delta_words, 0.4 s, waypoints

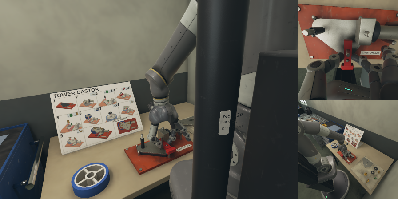R 44 374 560, 5 100 1, 89 -5 46, 18, tips 0 -23 174, 30 99 175, 0 18 176, -30 99 175. Base. Camera 435, -2 31 95, 100 6 0

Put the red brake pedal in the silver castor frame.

R up 12 tipaway 0 open 4t500495500i500504498m500506500r500504498 B500500500
